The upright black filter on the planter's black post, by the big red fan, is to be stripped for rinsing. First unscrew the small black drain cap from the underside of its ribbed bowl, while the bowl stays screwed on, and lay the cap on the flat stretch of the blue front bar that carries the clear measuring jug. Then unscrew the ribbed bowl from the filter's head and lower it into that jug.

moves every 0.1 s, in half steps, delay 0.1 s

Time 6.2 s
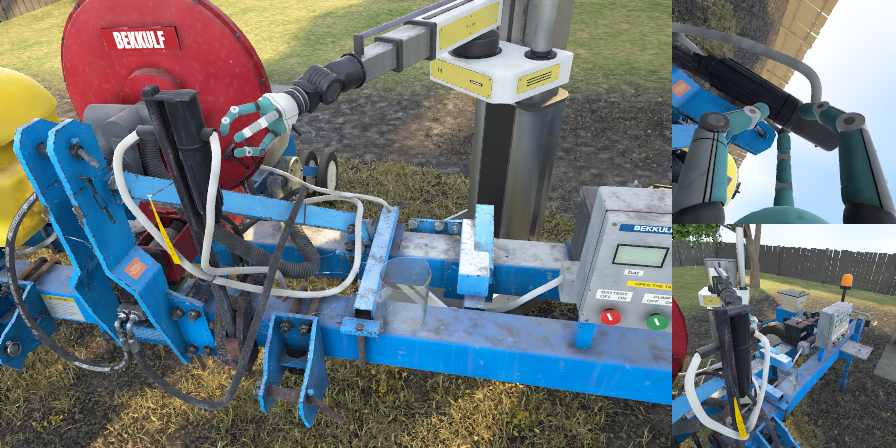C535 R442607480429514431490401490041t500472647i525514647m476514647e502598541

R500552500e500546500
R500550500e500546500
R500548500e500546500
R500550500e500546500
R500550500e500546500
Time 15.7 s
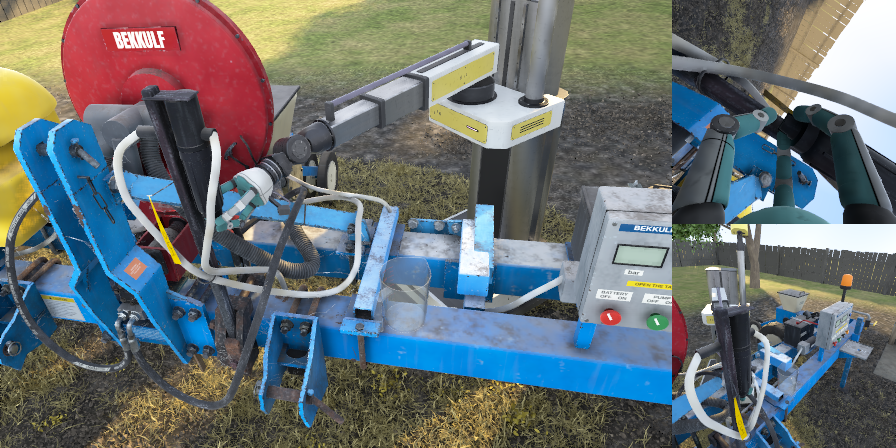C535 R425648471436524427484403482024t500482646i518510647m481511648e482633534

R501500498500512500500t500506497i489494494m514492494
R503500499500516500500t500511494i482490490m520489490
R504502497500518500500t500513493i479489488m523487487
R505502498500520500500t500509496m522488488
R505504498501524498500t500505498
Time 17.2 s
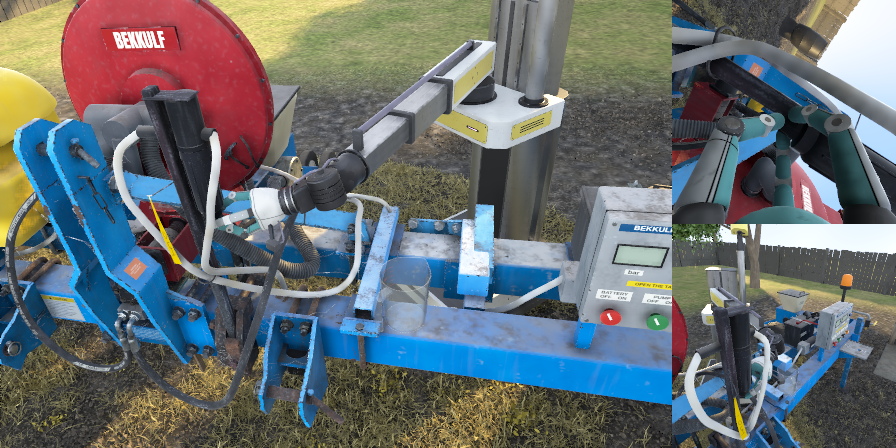C535 R425647469403523503477403501013t500492642i515506645m482509646e498633489

hold
hold
Rt500503498i484494492m518491490
Rt500501499i493498497m507496497
R504504502499498497500t500499500i500501500m500500501
R504504502498494499500m499500500
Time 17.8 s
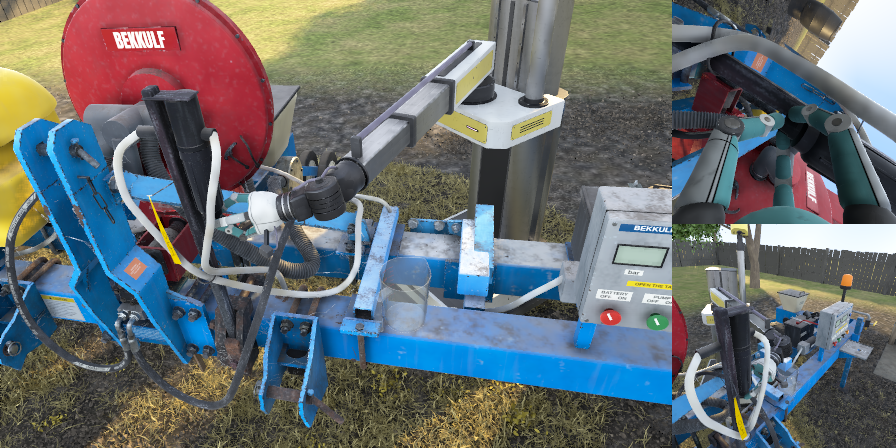C535 R426647469404523513477403503014t500492642i516506646m482509647e497633483

R503502504500482500500t500499500i500500499
R502502505501470498500t500498500i500500499m500500499
R501502507501456498500t500497500i502501499m499501499
R500500509500446500500t500491502i506504500m495504499
R499500511500440500500t500486503i507506501m493506499
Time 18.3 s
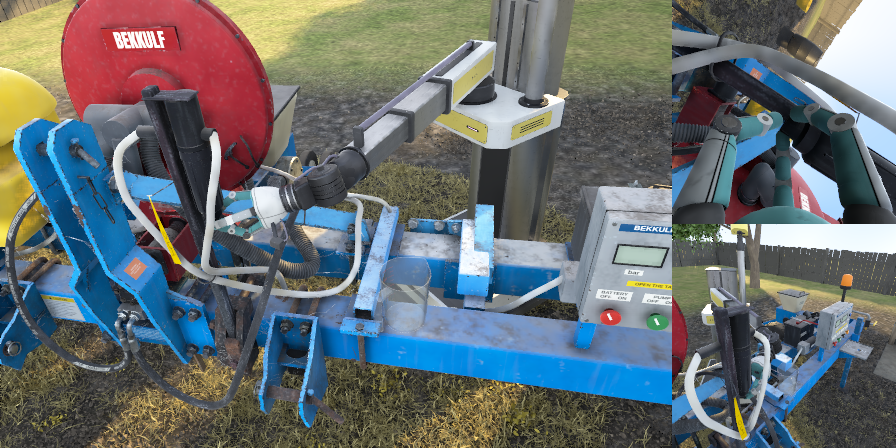C535 R426648470404524489476403497019t500489642i518507645m479510647e498633495

R497500510500440500500t500486504m493506500
R496500507499448502500t500490503i503504501m497502500
R497498505497458501500m501500501
R498498504498464499500t500497501
R495496504500470500500
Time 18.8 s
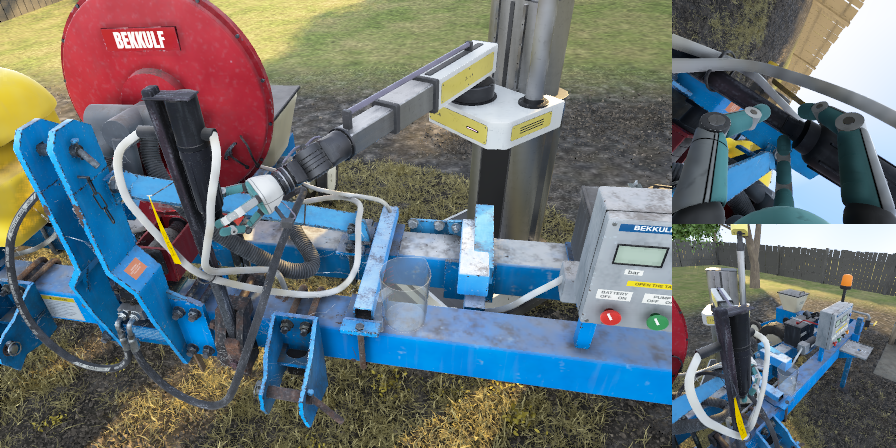C535 R426648470420524445480403487040t500473646i524513646m474515647e491633524

R495498504500474500500
R496500503500478500500
R496500503500480500500
R497500501502480501500
R499502502502482501500
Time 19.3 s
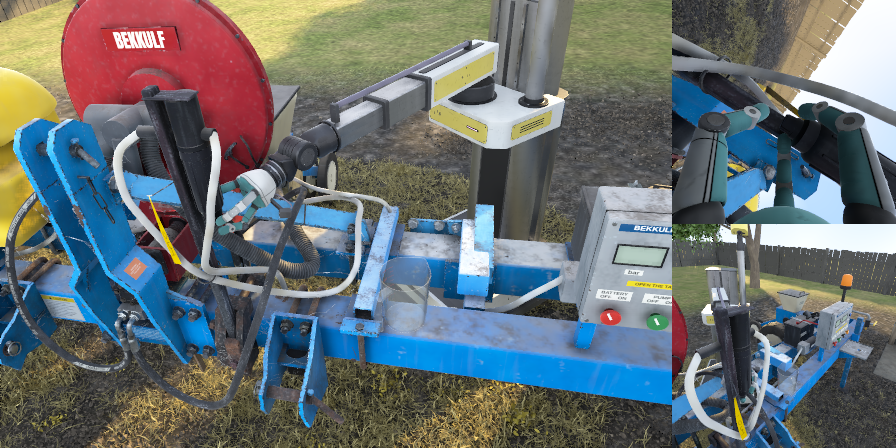C535 R425648471433524430483403482040t500472647i524513646m475514647e483633532

R499500502500486500500
R500498500
R501498498500496500500
R501500498
hold
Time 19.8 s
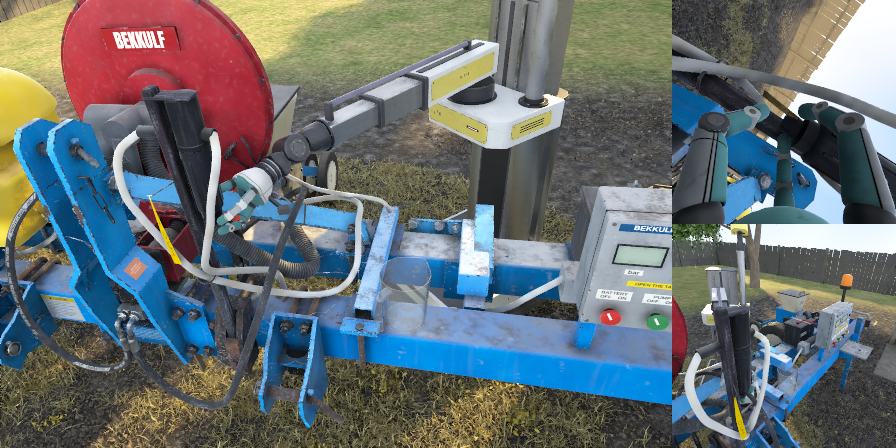C535 R425648471438524425485403481040t500472647i524513646m475514647e481633535

R500500500500500500500t500503500i499499501m503498500
Rt500506500i496498501m506497500
R500500500500502500500t500509500i492496500m508495500
Rt500508500i490495500
R501500498500504500500i494497500m502498500
R501500498500506500500t500501500i498499499m503498499
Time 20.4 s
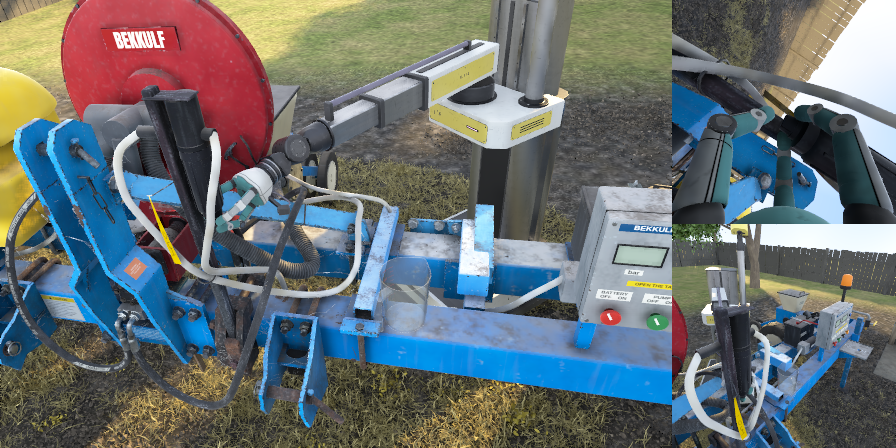C535 R425648471437524426484403481026t500480647i518510647m481511648e481633534

R501500498500508500500t500504498i493496496m509495496
R503502499500510500500t500509495i486492492m516491492
R503502499500514500500t500514493i480489488m523488487
R504502497500518500500t500511494
R505502498500520500500m522489487
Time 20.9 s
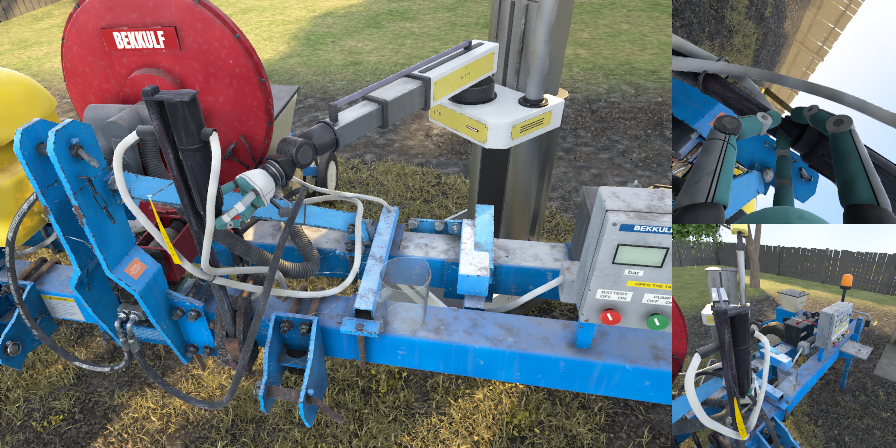C535 R425648470431524431483403483016t500490643i516508646m481509647e484633531

R505504498501522498500t500505497
R505504498501524498500
R505502498500528500500t500504498m522489487
R506502497500534500500
R507504495501546498500
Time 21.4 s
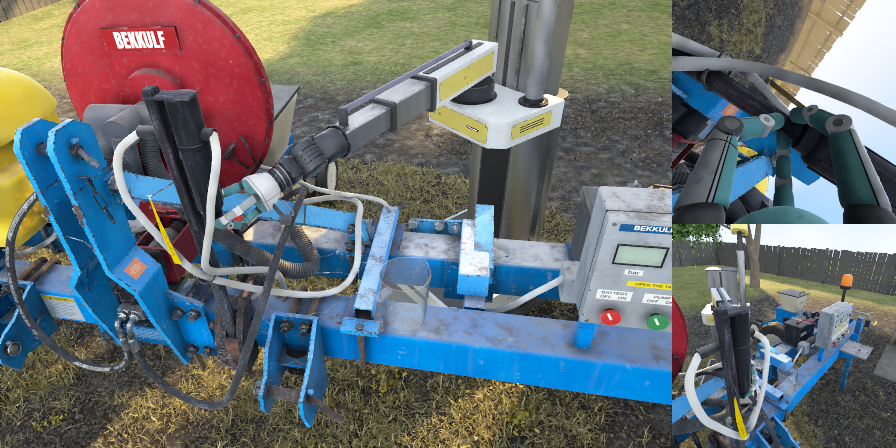C535 R425648470417524449479403487014t500492642i515507645m482509647e492633519

R506504492501560498500
R506502489500568500500i481492489
R506502489500568500500
R505502491500558500500i481493490
R506502494500546500500
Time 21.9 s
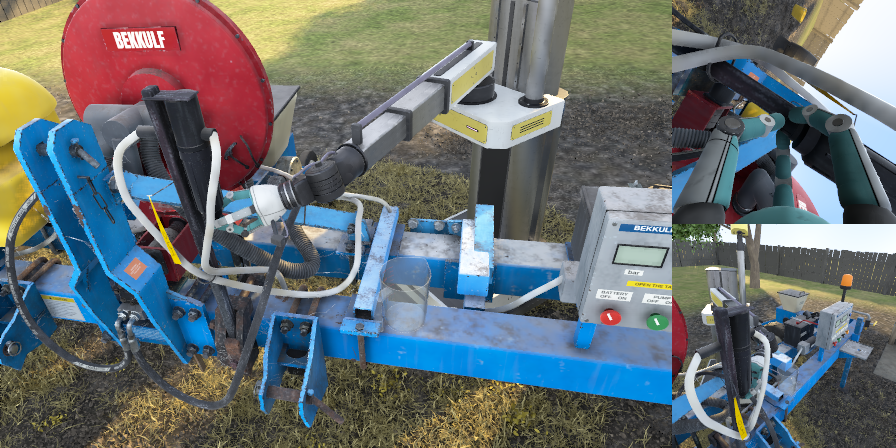C535 R425648469403524498476403500013t500492642i515506645m482509646e497633490

R506502497501526498500i481494490
R505502498501510498500
hold
Ri480495490
Rt500502499i485495493m517492492
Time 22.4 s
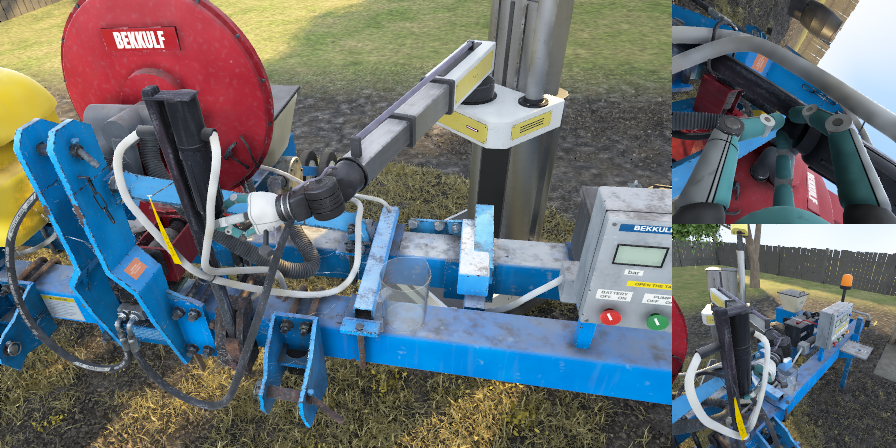C535 R425648469404524513476403504013t500492642i515506645m482509646e497633483

Rt500501500i495499498m506497498
Rt500499500i501500500m499500500
R504502500501498498500
R504502502500494500500i500500499m500500499
R503502504500482500500t500499500i500501499m500500499
R502502505500470500500t500497500i502502500m498502499
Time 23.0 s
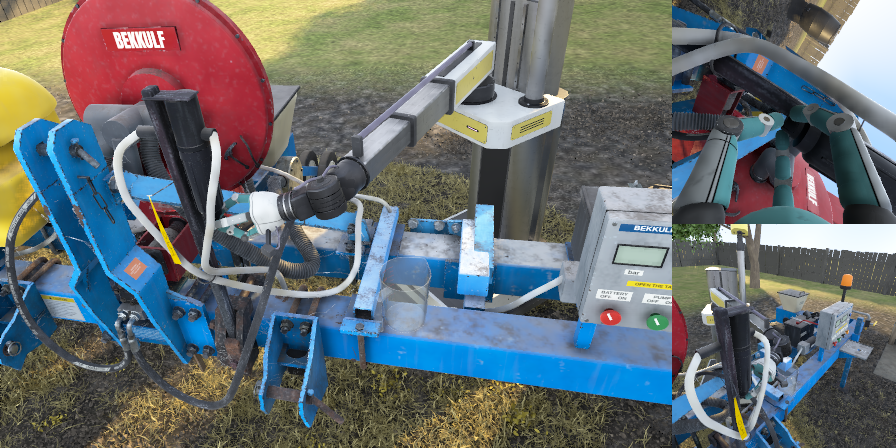C535 R426648469403524508476403502017t500491642i517507645m480509647e498633486

R500500509500456500500t500489502i506505501m495504500
R497500510500446500500t500485503i507506501m494506500
R497500510500440500500t500486504i506505501
R498500508500442500500t500491503m499502500
R498498508499448502500t500495502
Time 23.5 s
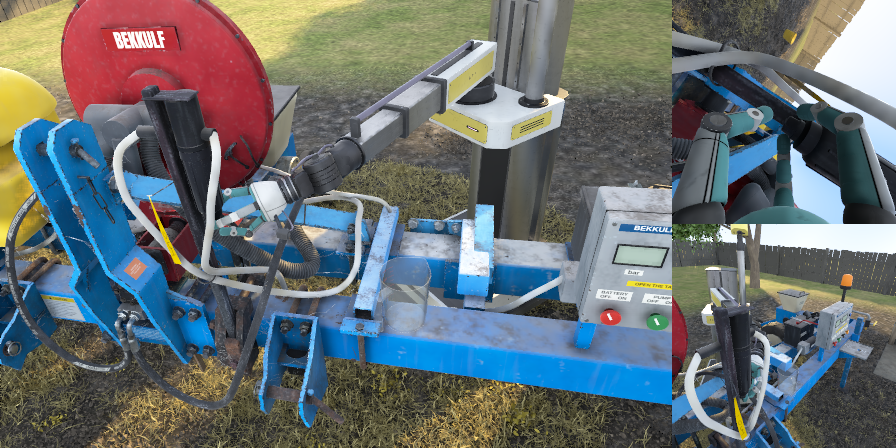C535 R426648470408525468477403492038t500476645i523513646m474515647e497633507

R497498505499456502500
R497498505499464502500i501501500
R495498504500470500500
R498500504500474500500
R496500503500478500500
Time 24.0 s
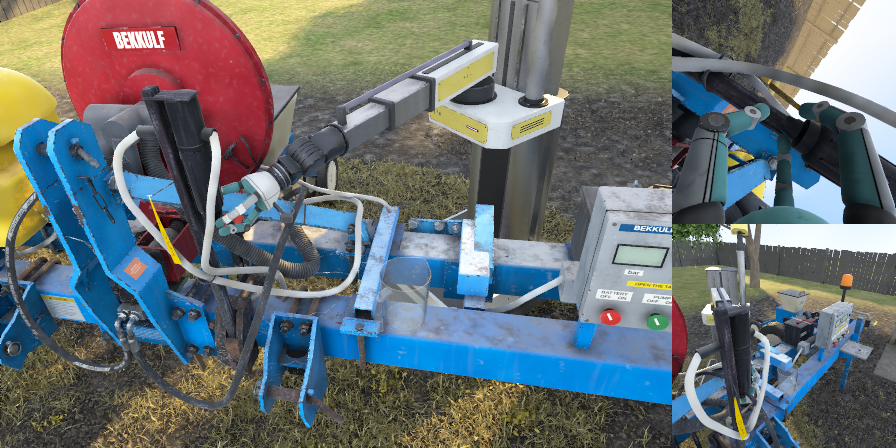C535 R425648471425525439481403484040t500472647i525514646m475514646e489633526

R496500503500480500500
R496500503500480500500
R499500502500482500500
R499500502500486500500
R500498500500492500500
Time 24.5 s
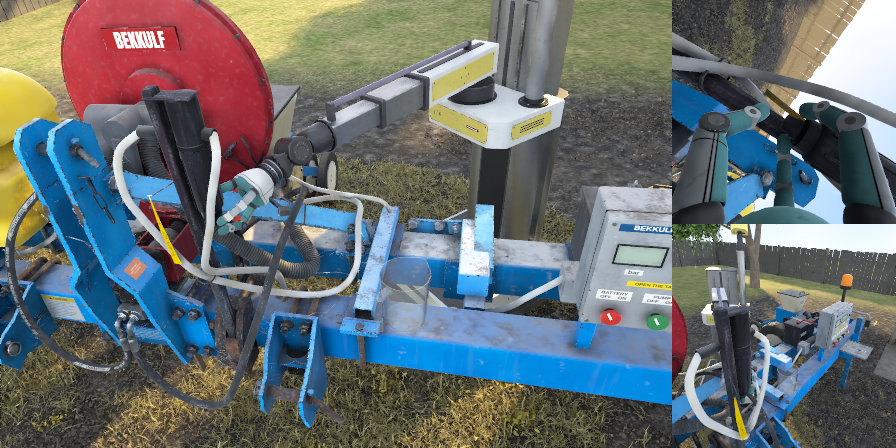C535 R425648471436525427484403481040t500472647i525514646m475514646e482633533

hold
R501500498
hold
Rt500503500i498499500m502499500
Rt500507500i495498500m505497500
Rt500510500i492496500m508495500
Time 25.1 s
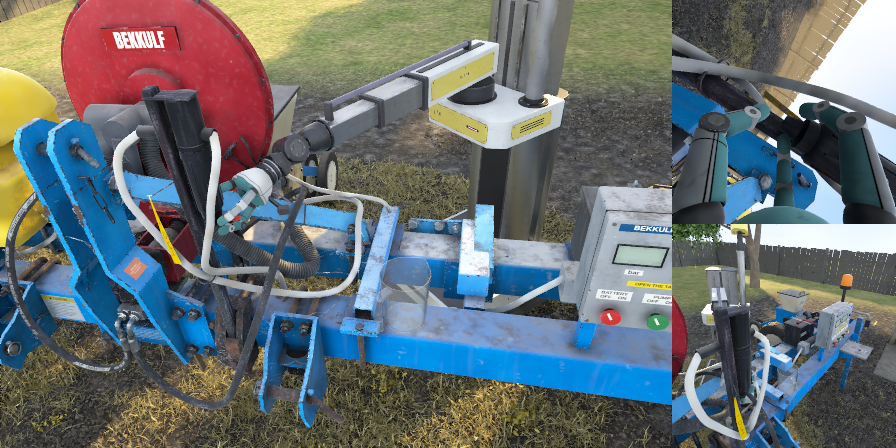C535 R425648471438525426484403481039t500474647i524514646m476514647e481633534

R500500500500502500500t500505500i491495500m510494500
R500500500500504500500t500505500i495497500m504498500
R503500499500506500500t500504500i499499500m499501499
R504500497500508500500t500504499i496498498m506497497
R502500496500512500500t500508496i489494494m513493493
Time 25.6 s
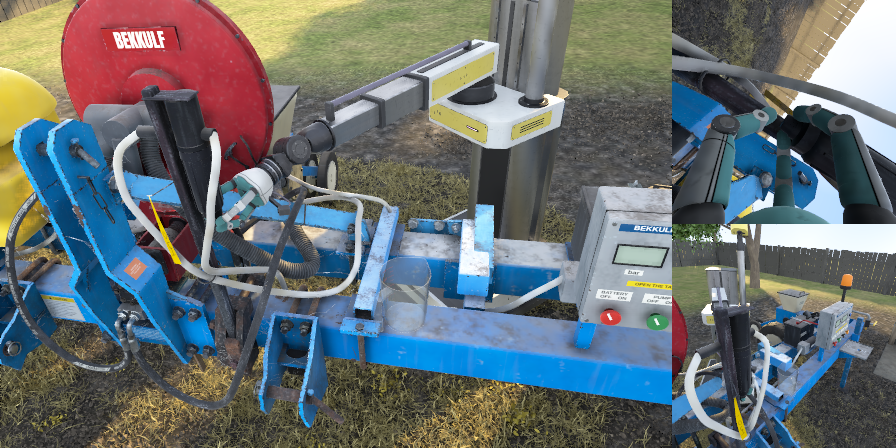C535 R425648471436525427484403482024t500482647i518510647m481511647e482633534

R503500499500514500500t500512493i483490490m521488489
R504502497500518500500t500512493i482490489m522488488
R505502498500520500500
R505502498500522500500t500505497i482492490
R505502498501526498500
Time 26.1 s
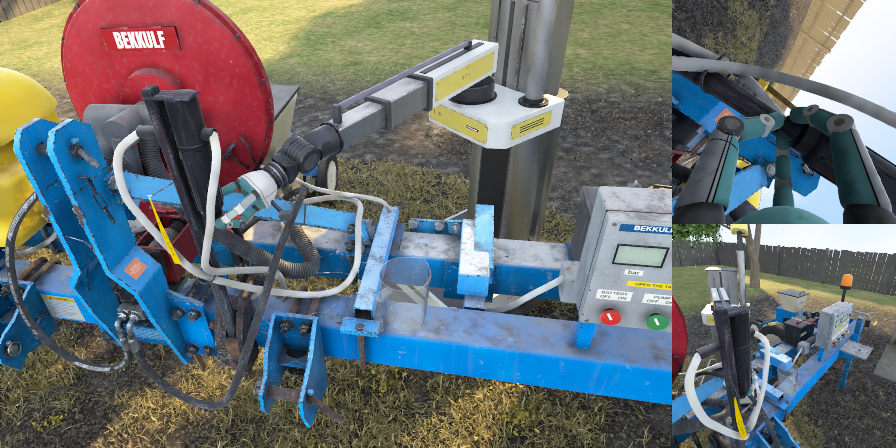C535 R425648470426525437482403484014t500492642i515507645m482509646e487633528

R506502497501530498500m521490488
R506502497500534500500
R507504495501546498500t500504498
R506504492501560498500
R506502489500568500500m521489488
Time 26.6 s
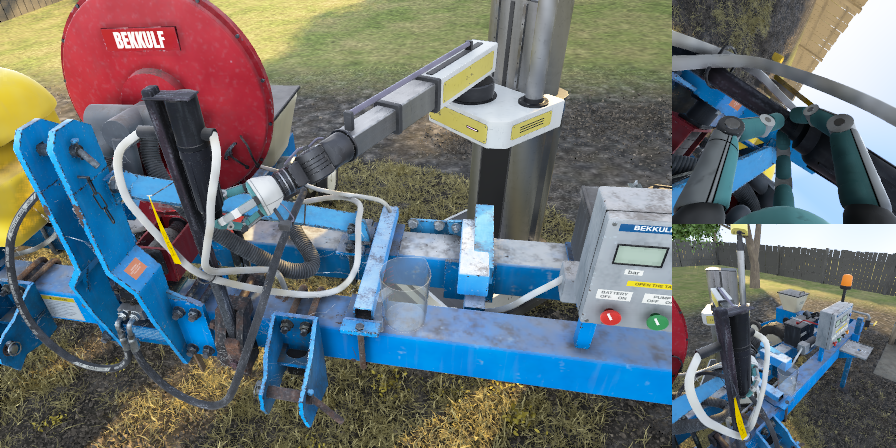C535 R425648470409525466477403491013t500493641i515507645m482509646e496633508

R506502489500566500500t500502499
R505502491500558500500i482493490
R504502493500544500500
R505502496500526500500
Rt500503498i481494490
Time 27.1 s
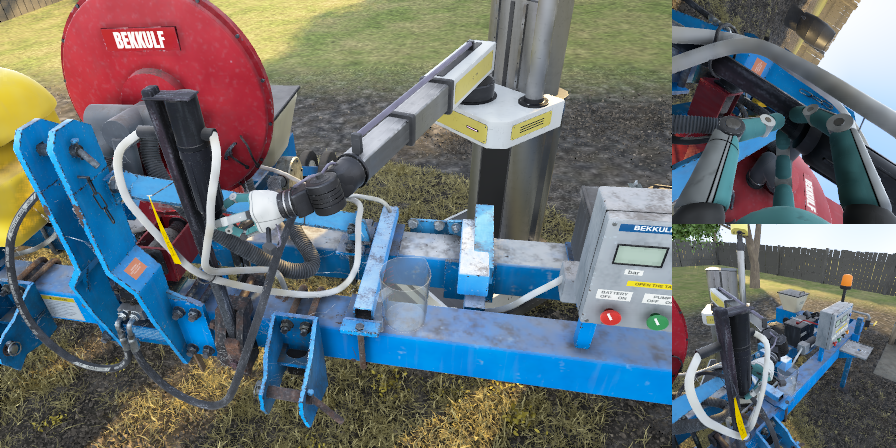C535 R425648469403524510476403502013t500492642i516507645m483508646e497633485

hold
hold
Rt500502499i486496494m515493493
R504502500500498500500t500501499i496499498m505498498
R504502500500496500500t500499500i501500500m499500500
R504502500501494498500
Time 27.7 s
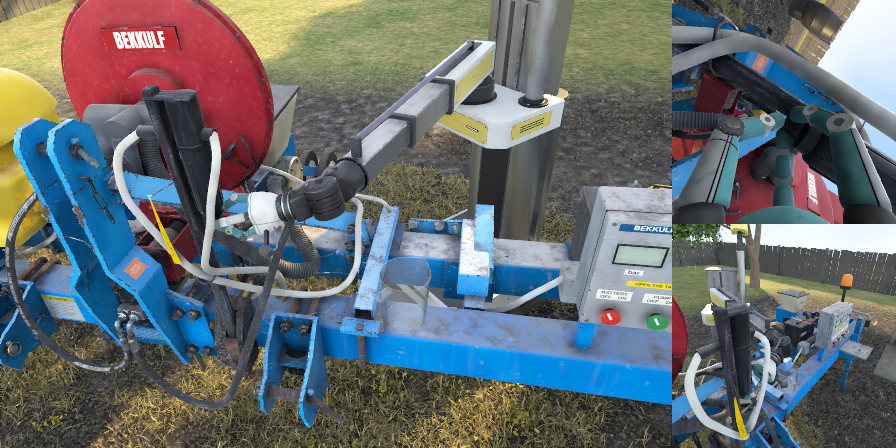C535 R426648469404524513476403503015t500491642i517507645m482509647e497633484

R504502502501484498500t500499500i500500499m500500499
R502502505500470500500t500498500i500501499m500500499
R500500509498456499500t500496500i503502500m499502499
R500500509500446500500t500488502i507505501m495504499
R499500511500440500500t500486504i508506502m493506500
